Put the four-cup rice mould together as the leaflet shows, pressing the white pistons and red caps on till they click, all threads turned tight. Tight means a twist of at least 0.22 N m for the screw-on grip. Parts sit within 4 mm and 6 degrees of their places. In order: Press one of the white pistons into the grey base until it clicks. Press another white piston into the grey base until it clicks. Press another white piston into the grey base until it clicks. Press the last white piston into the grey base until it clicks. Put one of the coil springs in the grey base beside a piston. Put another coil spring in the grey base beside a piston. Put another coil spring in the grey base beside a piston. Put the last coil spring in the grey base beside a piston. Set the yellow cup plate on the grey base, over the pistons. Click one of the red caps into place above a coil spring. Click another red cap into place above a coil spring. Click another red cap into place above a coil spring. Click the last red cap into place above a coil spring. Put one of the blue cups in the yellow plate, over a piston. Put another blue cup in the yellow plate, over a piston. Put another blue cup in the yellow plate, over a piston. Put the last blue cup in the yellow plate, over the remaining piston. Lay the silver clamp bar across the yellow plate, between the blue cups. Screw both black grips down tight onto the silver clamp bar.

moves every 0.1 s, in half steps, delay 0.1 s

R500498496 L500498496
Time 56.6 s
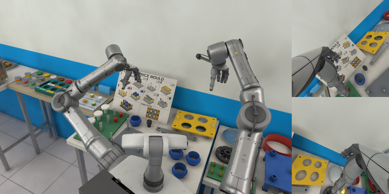C531 R593628500500600500565500576104t509490633i525612635m507613635r489613631e597613404 L483643525500600500435500424104t509510633i525388635m507387635r489387631e403646475

B498502501
B493507503
B485515505
B477522508
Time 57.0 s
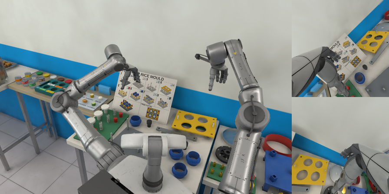C531 R591628501500600500565500576104t509490633i525612635m507613635r489613631e595613404 L481643524499600500435499424104t509510633i525388635m507387635r489387631e401646474

B470529510
B465535512
B460540514
B456543516
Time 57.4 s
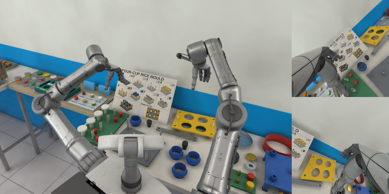C531 R562628502500600500562500579104t509490633i525612635m507613635r489613631e570613406 L452643521500600500438500421104t509510633i525388635m507387635r489387631e374646469

B453545517
B451547517
B450548518
B451547517
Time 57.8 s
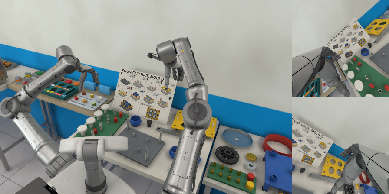C531 R526628502500600500558500582104t509490633i525612635m507613635r489613631e539613406 L414643516500600500442500418104t509510633i525388635m507387635r489387631e339646459

B453545517
B456543516
B461539514
B467533512
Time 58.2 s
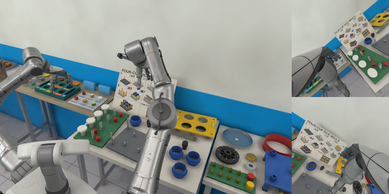C531 R493628500500600500554500584104t509490633i525612635m507613635r489613631e511613405 L381643509500600500446500416104t509510633i525388635m507387635r489387631e309645448

B472527510
B479520507
B487513504
B494506502
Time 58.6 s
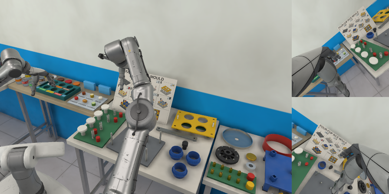C531 R477628499500600500552500585104t509490633i525612635m507613635r489613631e499613405 L365643505500600500448500415104t509510633i525388635m507387635r489387631e295645443

hold
hold
hold
hold
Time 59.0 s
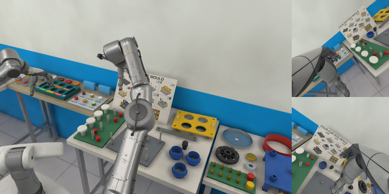C531 R477628499500600500552500586104t509490633i525612635m507613635r489613631e496613404 L364643505500600500448500415104t509510633i525388635m507387635r489387631e293646442

hold
hold
hold
R502498496
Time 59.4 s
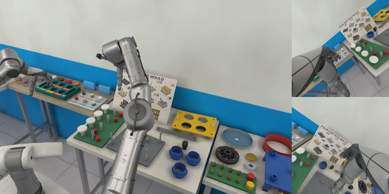C531 R476628499500600500552500586104t509490633i525612635m507613635r489613631e496613404 L364643505500600500448500415104t509510633i525388635m507387635r489387631e293646443

R500492496e494496504 L500492496e500494500
R500480496e494486504 L499480497e500482500
R500466496e496472504 L500466496e500468500
R500456496e494462504 L500456496e499454497
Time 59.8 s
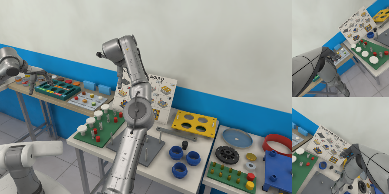C531 R476625499500600500552500586104t509490633i525612635m507613635r489613631e496611404 L364641505500600500448500415104t509510633i525388635m507387635r489387631e293644443

R502446496e489456504 L500446496e502442492
R502446496e487456505 L502444496e502438492
R500450496e491458505 L502450496e500448496
R500454496e494458504 L500454496e501454498
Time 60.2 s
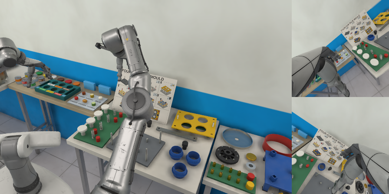C531 R476614499500600500552500586104t509490633i525612635m507613635r489613631e495602404 L364630505500600500448500415104t509510633i525388635m507387635r489387631e293633441

R502456496e494458504 L499454497e501456498
R502456496e494460504 L499456497e501456498
R501456494e496462504 L502458496e500458500
R501458494e496462504 L502458496e500460500
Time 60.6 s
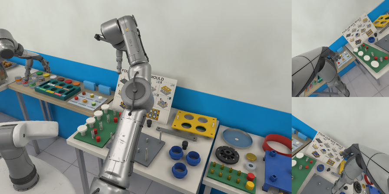C531 R476605499500600500552500586104t509490633i525612635m507613635r489613631e495592404 L364621505500600500448500415104t509510633i525388635m507387635r489387631e293623441

R502460496e496462504 L500458496e500458500
R502458496e494462504 L500458496e500456500
R500458496e493462505 L500458496e501456498
R500460496e496464504 L500460496e500460500
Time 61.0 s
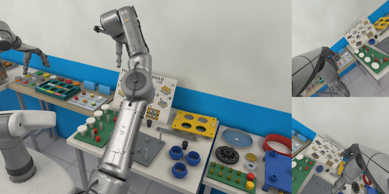C531 R476595499500600500552500586104t509490633i525612635m507613635r489613631e495581404 L364611505500600500448500415104t509510633i525388635m507387635r489387631e293612441

R500470496e504468504 L500468496e498476508
R500484496e504480504 L502484496e500488509
hold
R502500496
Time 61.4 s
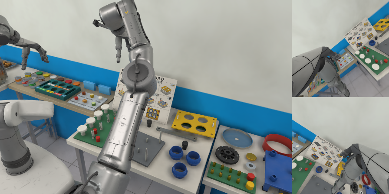C531 R476592499500600500552500586104t509490633i525612635m507613635r489613631e496576404 L364607505500600500448500415104t509510633i525388635m507387635r489387631e293610443

hold
hold
hold
L500496496r500503500
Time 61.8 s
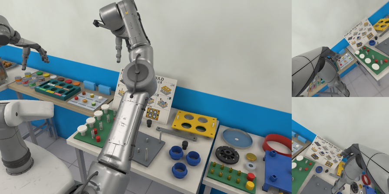C531 R476591499500600500552500586104t509490633i525612635m507613635r489613631e496576404 L364607505500600500448500415104t509510633i525388635m507387635r489387631e293610443

Lr499527500
Li501500500r499558481
Lr500563454
Lr501539446
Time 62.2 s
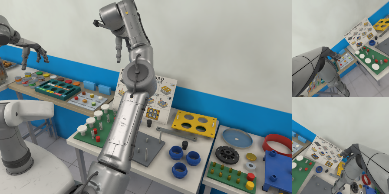C531 R476592499500600500552500586104t509490633i525612635m507613635r489613631e496576404 L364607505500600500448500415104t509510633i525388635m507387635r487432623e293609443

Lr502513463
hold
Lr501501493
R504500493 L503502495t501496501i500503501m500502500r500500495
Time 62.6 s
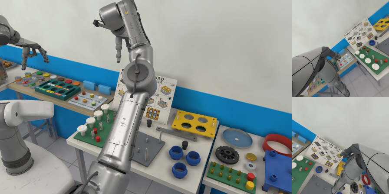C531 R476591499500600500552500586104t509490633i525612635m507613635r489613631e496576404 L364607505500600500448500415104t509510633i526388635m507387635r490457575e293609443

R519514480 L514522494500504500500t501493501i500506501m500506500
R536530464 L529546492500510500500t502490500i500509500m500509500
R554546449 L545568491500514500500t502490500i500510500m500510500
R563554440 L552582490500518500500t502490500i500509499m500511500
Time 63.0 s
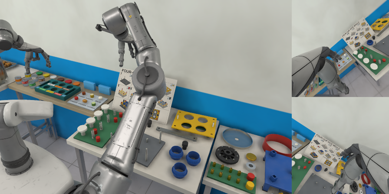C531 R481596494501600500552500586104t509490633i525612635m507613635r489613631e504578402 L368614504500600500444500417090t510501634i526396636m506395635r489457571e293613444

R564558438 L552588490500518500500t501496500i500504500m500505500
R562558437 L550590489501518498500t501496500i500504500m500505500
R562558437 L549590491501518498500t500495500i500503500
R564558438 L549590491500520500500t501482499i499510500m500509499r500499498
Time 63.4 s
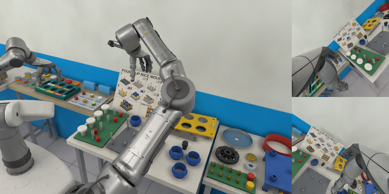C531 R496611480501600501552499586104t509490633i525612635m507613635r489613631e530585388 L380636503500600500432500426073t511493634i526404636m506404635r489457571e293627449

R564558438 L552590490500520500500t500499500i500502500m500502500r500499500
R564560438 L552590490501518498500r500500501
R564560438 L552588490501518498500
R563558440 L549588491500518500500
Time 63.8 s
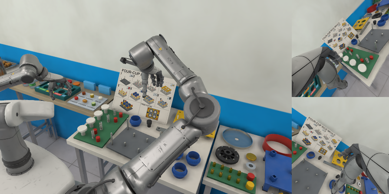C531 R510624468500600500552499586104t509490633i525612635m507613635r489613631e545592374 L391656501500600500423500437069t512491634i526406636m506406635r489457571e295635453

R563560440 L549590491500518500500
R563560440 L549590491501518498500t500501500
R563560440 L549590491501518498500
R562560437 L547590490501518498500
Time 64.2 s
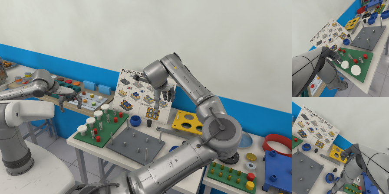C531 R523637455500600500552500586104t509490633i525612635m507613635r489613631e555600359 L402676500500600499415500448070t512492634i526406636m506406635r489457572e300649458

R561562439 L545590491502518501500
R561562439 L539582493502516501500
R563562440 L528562494501512498500
R562562441 L513542495501508498500
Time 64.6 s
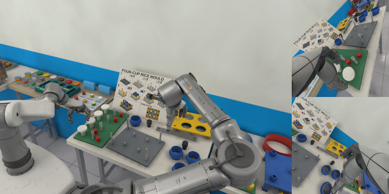C531 R537651443500600500552500586104t509490633i525612635m507613635r489613631e561607342 L410693499500600500409500458070t512492634i526406636m506406635r489457572e306662460

R560562442 L504520496
R558564442
R557564443
R552562450
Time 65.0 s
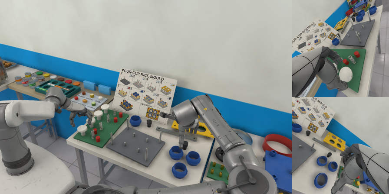C531 R549665431500600500552500586104t509490633i525612635m507613635r489613631e563613325 L411696498500600500408500460070t512492634i526406636m506406635r489457572e306664460

R536550464
R520534478
R507516490
R502504496
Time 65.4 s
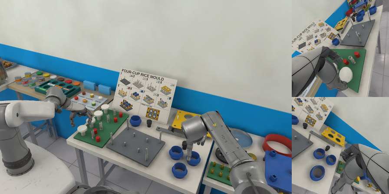C531 R555673426500600500552500586104t509490633i525612635m507613635r489613631e563615320 L411696498500600500409500460070t512492634i526406636m506406635r489457572e306664460

L498498499
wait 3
R496496498
L497496496
hold
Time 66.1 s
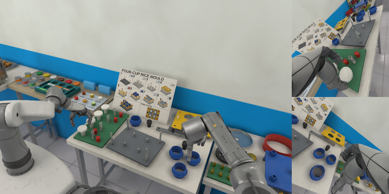C531 R555673426500600500552500586104t509490633i525612635m507613635r489613631e563615319 L411696499500600500409500460070t512492634i526406636m506406635r489457572e306664460

hold
hold
L499518502
L498534504t500498500i500501500m500502500
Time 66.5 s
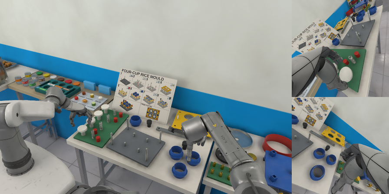C531 R555673426500600500552500586104t509490633i525612635m507613635r489613631e563615319 L411696498500600500409500460070t512492634i526406636m506406635r489457572e306664460

L499536502t501495500i500505500m500505500
L498528499
L499518497t501495500i500505500m500505500
L499510497t501496500i500505500m500505500
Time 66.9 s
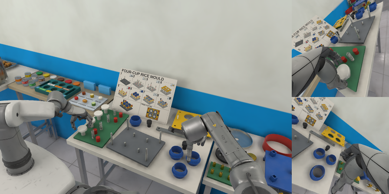C531 R555673426500600500552500586104t509490633i525612635m507613635r489613631e563615319 L411703499500600500409500460060t512487634i526411636m506411635r489457572e306668458

L499504497t501496500i500505500m500505500
L498502499500498500500t501496500i500505500m500505500
Lt501496500i500505500m500505500
L498498499500498500500t500501500i500505500m501500500
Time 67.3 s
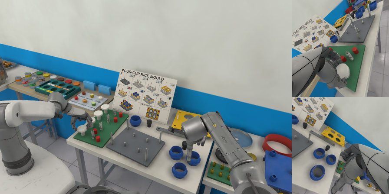C531 R555673426500600500552500586104t509490633i525612635m507613635r489613631e563615319 L411704499500600500409500459053t513484634i526416636m506415635r489457572e306669458

L499498497500498500500t500496500i500502500m500502500
L499498497500498500500t501484498i499507499m500508498r500500497
L499498497500498500500t502473495i499511498m500513497
L498496499500498500500t502471493i499514497m500514496r500500497
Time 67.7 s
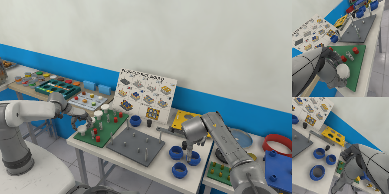C531 R555673426500600500552500586104t509490633i525612635m507613635r489613631e563615319 L411704499500600500409500458050t513483634i526418636m507416635r489457570e306669458

L498480499500498500500t503470493i498516497m500516496r500500497
L501460498t502471494r500500497
L512440493t502471494r500500497e514482520
L527426486t503470493r500500497
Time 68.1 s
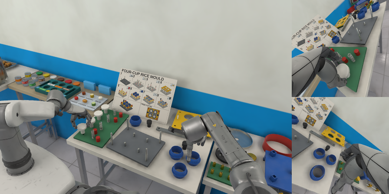C531 R555673426500600500552500586104t509490633i525612635m507613635r489613631e563615319 L411699499500600500410500457049t513483634i526418635m507417635r489457566e306667459

L549426477t503470493r500499497
L570434467500502500500t503470493r500499497
L586448462t503470493r500499497
L591458460t503470493r500499498
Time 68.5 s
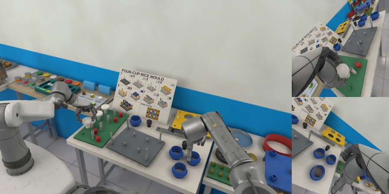C531 R555673426500600500552500586104t509490633i525612635m507613635r489613631e563615319 L426683493500600500410500457049t513483634i526418635m507417635r489456562e320664470

L595468457t503470493
L595474456501502498500t503470493r500498499
L595480456t503470493
L597486456t503470493
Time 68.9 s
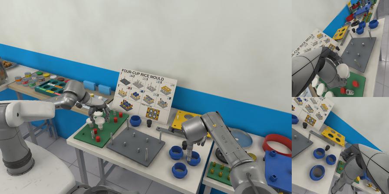C531 R555673426500600500552500586104t509490633i525612635m507613635r489613631e563615319 L446678484500600500409500458049t513483634i526418635m507417635r489454560e343665480

L598494455t503470493m499515496
L598498455t503470493
L595504456501502498500t503470493
L595510457t503470493
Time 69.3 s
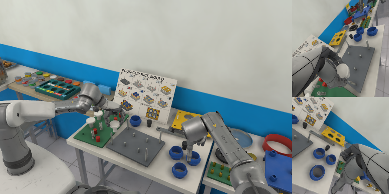C531 R555673426500600500552500586104t509490633i525612635m507613635r489613631e563615319 L468678475500600500409500458049t513483634i526418635m506417635r489453560e367666483

L595518457499502497500t503470493i499515497
L590528457t503470493
L583544463t503470493
L571556468501502498500t503470493
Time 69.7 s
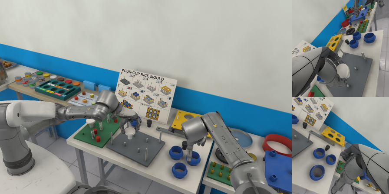C531 R555673425500600500552500586104t509490633i525612635m507613635r489613631e563615319 L488684466500600500409500459049t513483634i526418635m506417635r489453560e387670480

L546562478t503470493
L521556490t503470493
L504536497t503470493
L498514499t503470493
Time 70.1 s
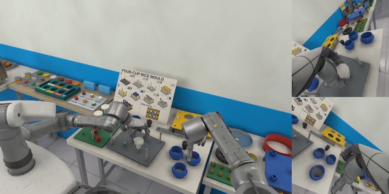C531 R555673426500600500552500586104t509490633i525612635m507613635r489613631e563615319 L495695463500600500408500460049t513483634i526419635m506417635r489453560e391676476

L496502500t503470493
Lt503470493
Lt503470493
L498498499t503470493
Lt503470493
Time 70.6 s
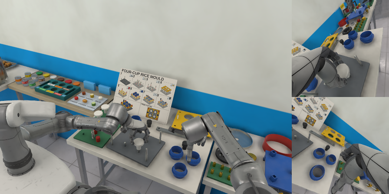C531 R555673425500600500552500586104t509490633i525612635m507613635r489613631e563615319 L495696463500600500408500460049t513483634i526419635m506417635r489453560e391677476

L496502500t503470493
L495506502t503470493
L495508502t503470493i498515497
L497508501t503470493
L498510499t503470493
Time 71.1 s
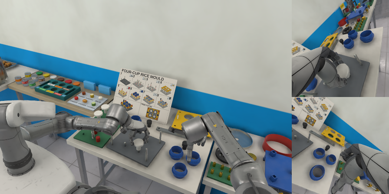C531 R555673425500600500552500586104t509490633i525612635m507613635r489613631e563615319 L495697463500600500408500460049t513483634i526419635m506417635r489453560e390677476

L498510499t503470493m500515496
Lt502470493
Lt502470493
L496498498t502470493
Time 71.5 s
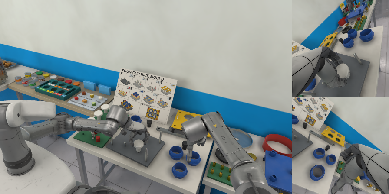C531 R555673425500600500552500586104t509490633i525612635m507613635r489613631e563615319 L495699464500600500408500460049t513483634i526418635m506417635r489453560e390679476

Lt502470493
Lt502470493
Lt502470493
Lt502470493
L496498500t502470493
Lt502470493
Lt502470493
Lt502470493
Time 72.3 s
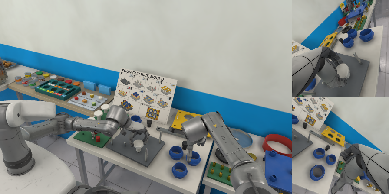C531 R555673425500600500552500586104t509490633i525612635m507613635r489613631e563615319 L494699464500600500408500460049t513483634i526418635m506417635r489453560e390679476

Lt502470493
L498506499t505456485i497522494m500522492
L498516499t507444476i497529491m499528489
L497524501t507444475i497530491m499529489
L496526500t508443474i496531490m499530488
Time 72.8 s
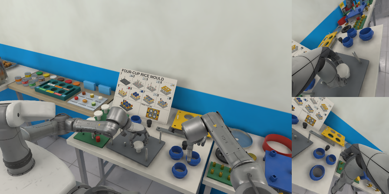C531 R555673425500600500552500586104t509490633i525612635m507613635r489613631e563615319 L495703464500600500408500460047t513481634i527419635m506417635r489453560e389681475

L496524498t508443474
L496528500t507443474m499531488
L497530501t508443474
L497530501t508443474
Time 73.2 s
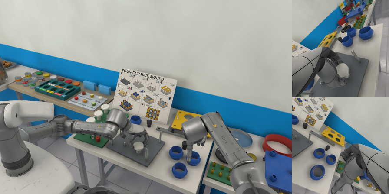C531 R555673425500600500552500586104t509490633i525612635m507613635r489613631e563615319 L495703463501600501408502460047t513482634i526419635m506418635r489453560e389681474

Lt508443474m500530489
R499498502 Lt508443474
Lt508442474
L495520502t508442474
L495508502t508442474
L495500502t508443474i497531491
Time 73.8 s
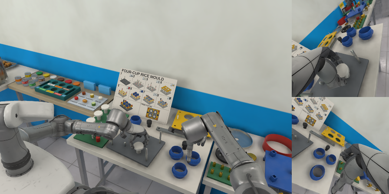C531 R555673425500600500552500586104t509490633i525612635m507613635r489613631e563615319 L495703463501600501408501460047t513482634i525419635m505418635r489453560e389681474

L495494502t508442474
L495492502t508442474
L496492500t508442474
Lt508442474
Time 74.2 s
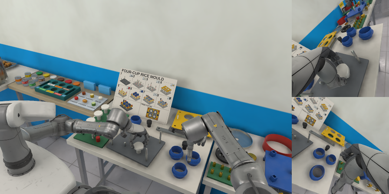C531 R555673426500600500552500586104t509490633i525612635m507613635r489613631e563615319 L495703463500600500408500460047t513482634i526419635m505418635r489453560e389681475

Lt508442474
Lt508442474
L496494500t503468492i498516497m500516496
L496498500499498502500t500501500i500501500m500501500
Li500499500m500499500
L495498502500496500500
L495490502t500499500
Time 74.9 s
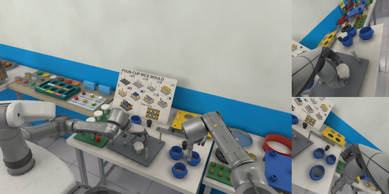C531 R555673425500600500552500586104t509490633i525612635m507613635r489613631e563615319 L495703463500600500409500459051t513484634i526417636m506416636r489453560e389681475

L496472500t500500499i499500500m500500499
L489454513t499504500i499497500m500497500
L475446532t499507500i500493500m500493500r500502505
L461448557t499507500i500490500m501490500
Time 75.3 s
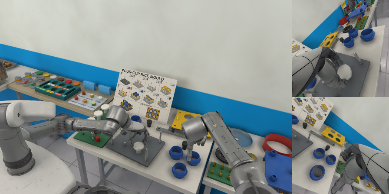C531 R555673425500600500552500586104t509490633i525612635m507613635r489613631e563615319 L493697466500600500409500458055t513486634i526415636m505414635r489453560e388677477

L449458575500498500500t499506500i500490500m501489500r500501506
L445470584i500494500m501493500r500501506
L441478587500498500500t500502500i500498500m501498500r500501505
L441482589500498500500i500501500m500501500r500501504
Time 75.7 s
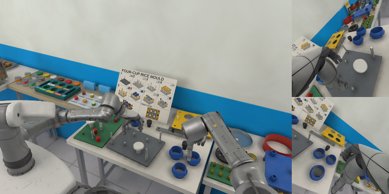C531 R555673426500600500552500586104t509490633i525612635m507613635r489613631e563615319 L483689482500600500410500457073t511493634i526404636m507403635r489456568e376671481

L440488591t500499500m500502500
L440490591500498500500m500502500
L441494589
L441496589502496501500
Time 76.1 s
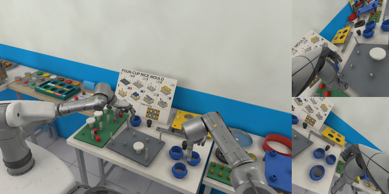C531 R555673425500600500552500586104t509490633i525612635m507613635r489613631e563615319 L472687499500600500410500456072t512493634i526405636m507405635r489456571e366668482

L441498589
L441500589500498500500
L442502590500498500500
L442504590e477480502
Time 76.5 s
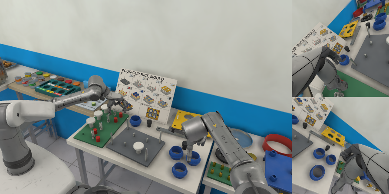C531 R555673425500600500552500586104t509490633i525612635m507613635r489613631e563615319 L460686518500600500411500455071t512492634i526405636m507405635r489456571e357664483

L441506589503498499500
L441508589503496499500
L441514587
L445518584
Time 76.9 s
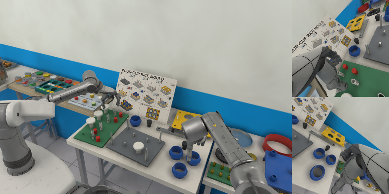C531 R555673426500600500552500586104t509490633i525612635m507613635r489613631e563615319 L446689540500600500412500453071t512492634i526405636m507405635r489456571e352660483

L448524579500498500500
L458528562
L474528539502498501500
L488520516
